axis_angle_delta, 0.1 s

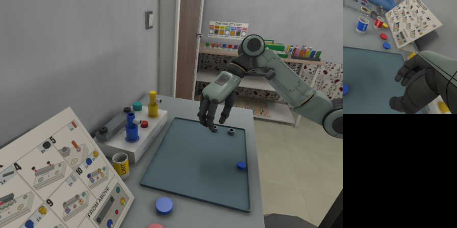R 498 -37 936, 1 -1 -100, 76 65 0, 38, tips 20 27 149, 31 84 150, 8 85 150, -13 48 80. Base. Camera 581 572 1291, 10 -87 -49, -99 -13 4

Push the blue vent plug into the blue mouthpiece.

position: -4.0 2.7 -1.5; rotation: 0.05 0.03 1.00 12.3; gripper: 3.8; thumb: 0.0 0.0 0.0; index: 0.0 0.1 0.1; middle: 0.0 0.0 0.1; ring: 0.0 0.0 0.0
base: 0.0 0.0 0.0
